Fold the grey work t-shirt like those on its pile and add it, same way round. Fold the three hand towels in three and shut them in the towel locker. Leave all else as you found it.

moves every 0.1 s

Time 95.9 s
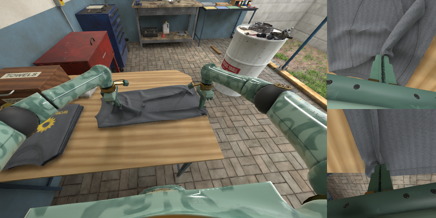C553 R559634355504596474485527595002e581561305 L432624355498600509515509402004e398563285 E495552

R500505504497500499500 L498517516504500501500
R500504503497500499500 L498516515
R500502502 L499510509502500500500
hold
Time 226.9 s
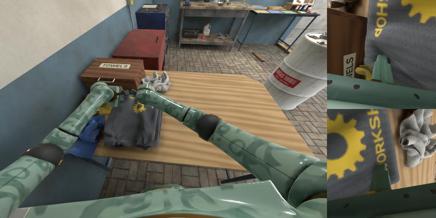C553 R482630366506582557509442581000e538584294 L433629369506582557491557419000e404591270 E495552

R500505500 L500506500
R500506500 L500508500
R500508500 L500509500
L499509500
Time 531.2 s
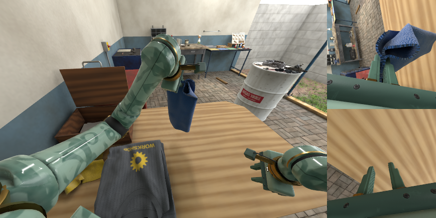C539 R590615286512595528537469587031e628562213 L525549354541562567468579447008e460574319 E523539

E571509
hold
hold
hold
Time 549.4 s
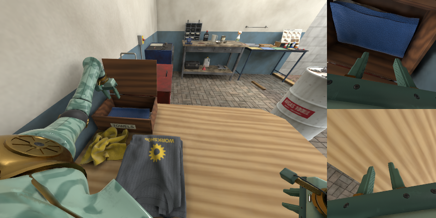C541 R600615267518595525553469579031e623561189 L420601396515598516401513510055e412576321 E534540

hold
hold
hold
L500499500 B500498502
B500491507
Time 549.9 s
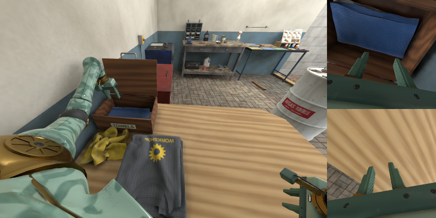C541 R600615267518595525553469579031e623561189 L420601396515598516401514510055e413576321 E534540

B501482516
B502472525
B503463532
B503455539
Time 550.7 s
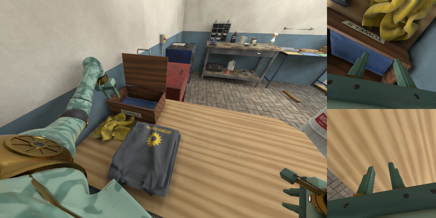C541 R600615267518595525553469579031e620561188 L420601396515598516401514510055e412576325 E534540

B505437555
B505440553
B505442550
B504447546
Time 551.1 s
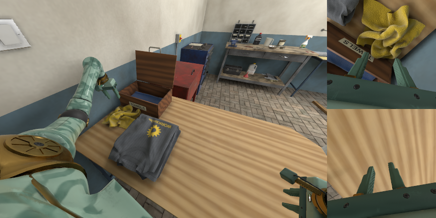C541 R600615267518595525553469579031e620561189 L420601396515598516401514510055e412576324 E534540

B503453541
B503461534
B502470526
B501479519
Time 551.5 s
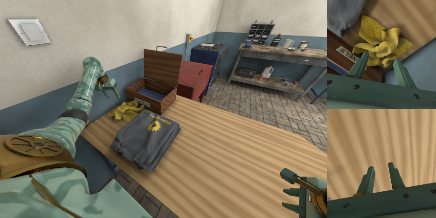C541 R599615267517595525553469579031e622561189 L420601396515598516401514510055e412576322 E534540

B500489509
hold
hold
hold
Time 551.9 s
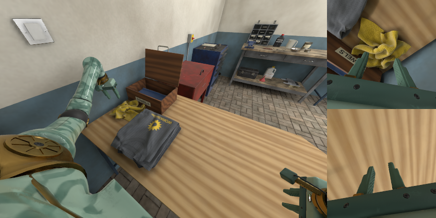C541 R600615267518595525553469579031e623561189 L420601396515598516401514510055e413576321 E534540

hold
hold
hold
L500500500500499500500
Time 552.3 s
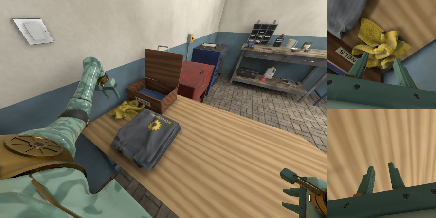C541 R600615267518595525553469579031e623561189 L420601396515598516401514510055e412576321 E534540

L502501499499493500500
L505501498498486500497
L506502498498482500500
L505502498497482499500
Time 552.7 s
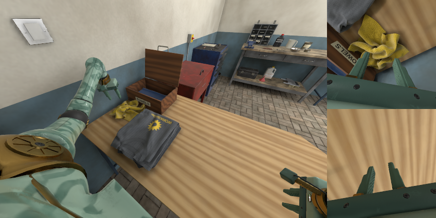C541 R600615267518595525553469579031e623561189 L422602396512598516402514489052e412577321 E534540

L505503498497482499500
L505503498497482500500
L505503497498482500500e503503500
L505502498498482500500
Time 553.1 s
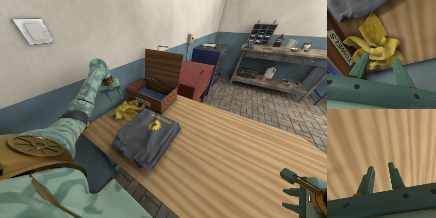C541 R600615267518595525553469579031e623561189 L424603395508599515408513462052e412577321 E534540

L505503498497482499500
L505503498497483499497
L505503498498483500500
L505503498498482500500
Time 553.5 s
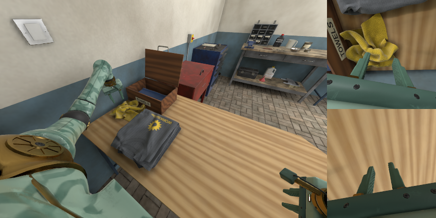C541 R600615267518595525553469579031e623561189 L426605394505599513421512440049e413577321 E534540

L505504498497482500500
L505504498497482499500
L505504498497482499500e504501502
L505503498498482500497e504502502
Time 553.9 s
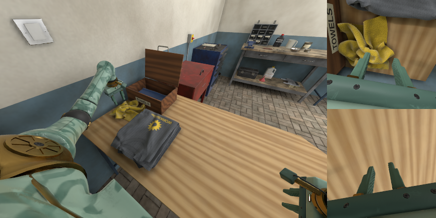C541 R600615267518595525553469579031e623561189 L429606393503600509441509420048e414577321 E534540

L505504498498482500500e503501502
L505504498497482500500e502498502
L504504498497482499500e503498502
L504504498498482499500e503499502
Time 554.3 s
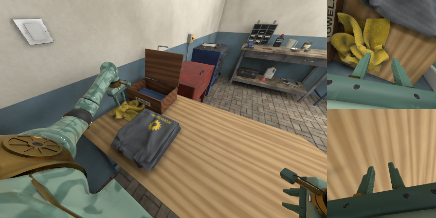C541 R600615267518595525553469579031e623561189 L431608393501600506464506407046e415577322 E534540

L505504498498483500500e503500502
L505504498497483500500
L505504499498482499500
L504504499499482500497
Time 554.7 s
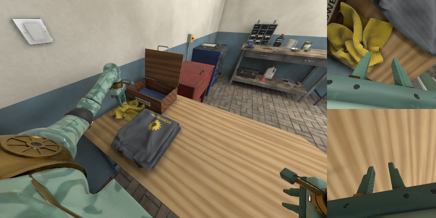C541 R600615267518595525553469579031e623561189 L433610392501600503490503401046e416577323 E534540

L504505498500482500500
L504505499500482500500
L504505499500482500500
L505505499500482499500
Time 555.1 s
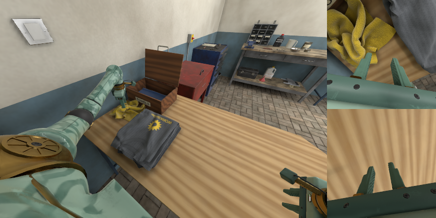C541 R600615267518595525553469579031e623561189 L435613392500600503518503402043e416577323 E534540

L504506499500482499500e504504500
L504506499499482500500
L505506499499482500500
L505506499500482500500
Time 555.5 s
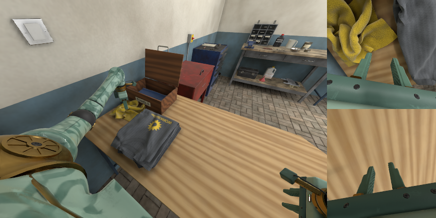C541 R600615267517595525553469579031e623561189 L437615392500600502543502410043e418578323 E534540

L504506499500482500500
L504506499500482500500
L504506499500482499500
L504507499500482499500
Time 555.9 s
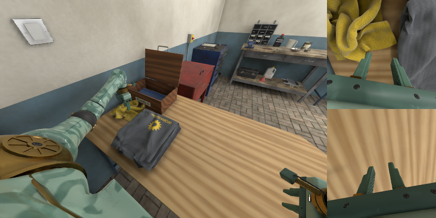C541 R600615267517595525553469579031e623561189 L439618391500600502566501425043e418579323 E534540

L504507499500482500500
L504507499500482500497
L504507499499482500500e506505500
L504507500499482499500
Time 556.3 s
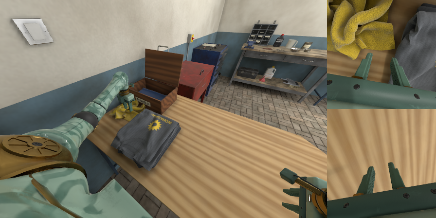C541 R600615267518595525553469579031e623561189 L440622391500600500584501445040e420580322 E534540

L504508500500482499500
L504507500500482500500
L504508499500482500500
L504507499500483500500
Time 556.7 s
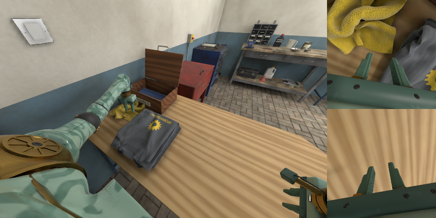C541 R600614267518595525553469579031e623561189 L442625391500600500595500470040e421582322 E534540

L502505499500490500500
hold
hold
L500499500500500500500
hold
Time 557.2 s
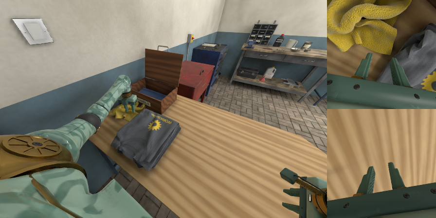C541 R600614267518595525553469579031e623561189 L443626391500600500597500476040e422582322 E534540

L499502500500501500495
L497514500500503501500
L495527501500505502500
L496533501
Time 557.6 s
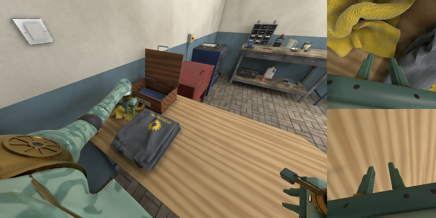C541 R600614267518595525553469579031e623561189 L441634392498600500596502471035e423583322 E534540

L498533500
L499526500
L500518500
L500509500
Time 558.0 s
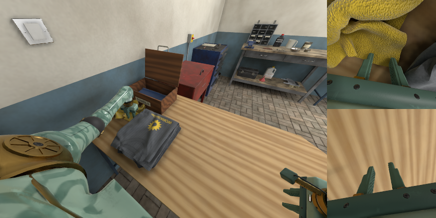C541 R600614267518595525553469579031e623561189 L441644392498600500596502471035e425586321 E534540

hold
hold
L500499499
hold
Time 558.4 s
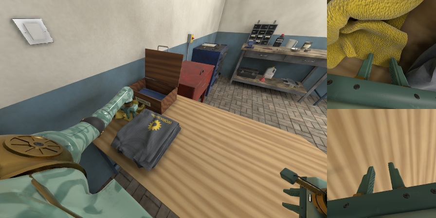C541 R600614267518595525553469579031e623561189 L441644392498600500596502471035e425586321 E534540

hold
L500503500
L500506500
L500506500
